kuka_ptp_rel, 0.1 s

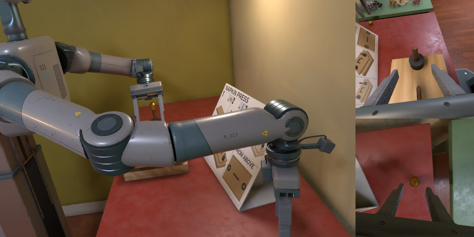R joints 71 38 -65 49 71 -90 23, 754 -459 76, 0 1 -100, -25 -97 0, 55. L joints 60 49 -70 136 78 -56 -7, 432 38 174, 4 -71 -71, -100 -5 0, 84. Torso joints 751. Base. Camera 557 -965 565, -2 93 -36, 99 -3 -14

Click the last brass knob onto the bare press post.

R: PTP_REL {A1 -0.42, A2 -0.43, A3 0.00, A4 -0.87, A5 -0.30, A6 0.89, A7 -0.36}
R: GRIP(53.5)
